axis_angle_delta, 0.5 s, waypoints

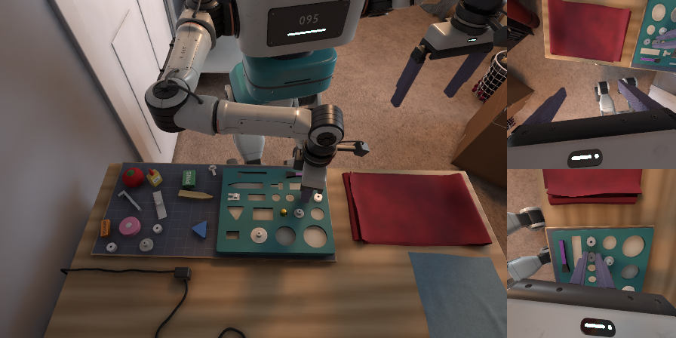R 465 -75 51, 0 0 -100, 91 -41 0, 19. L 380 213 249, 0 0 -100, 0 -100 0, 128. Camera 786 -287 702, -55 13 -83, 23 97 0

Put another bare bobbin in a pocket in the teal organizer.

right position: 0.1 0.0 -0.3; rotation: 0.65 -0.71 0.27 0.3; gripper: 1.3
left position: 0.0 0.0 0.0; rotation: -0.74 0.51 0.43 0.1
